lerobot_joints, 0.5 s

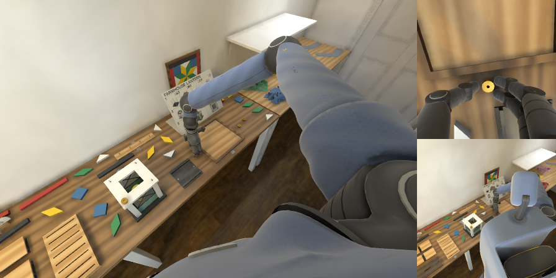R joints 85 32 -122 91 -55 -6 -39, 747 -211 22, -1 0 -100, -99 -14 1, 29, tips 0 -26 177, 15 25 178, -15 25 178. Torso joints 890. Base. Camera 128 -37 901, 58 -26 -77, -40 -91 0
{"j1.pos": 84.6, "j2.pos": 31.9, "j3.pos": -122.0, "j4.pos": 91.4, "j5.pos": -55.5, "j6.pos": -5.5, "j7.pos": -38.8, "grip.pos": 19, "thumb_x.pos": 0.0, "thumb_y.pos": -26.5, "thumb_z.pos": 176.5, "index_x.pos": 15.2, "index_y.pos": 24.6, "index_z.pos": 177.8, "middle_x.pos": -15.2, "middle_y.pos": 25.3, "middle_z.pos": 178.0, "t1.pos": 890.1, "forward.pos": 0.0, "left.pos": 0.0, "turn_left.pos": 0.0}

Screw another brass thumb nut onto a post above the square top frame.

{"j1.pos": 84.6, "j2.pos": 31.9, "j3.pos": -122.0, "j4.pos": 91.4, "j5.pos": -55.5, "j6.pos": -5.5, "j7.pos": -38.7, "grip.pos": 10, "thumb_x.pos": 0.0, "thumb_y.pos": -18.4, "thumb_z.pos": 176.6, "index_x.pos": 15.2, "index_y.pos": 18.1, "index_z.pos": 177.8, "middle_x.pos": -15.2, "middle_y.pos": 17.0, "middle_z.pos": 178.0, "t1.pos": 889.9, "forward.pos": 0.0, "left.pos": 0.0, "turn_left.pos": 0.0}
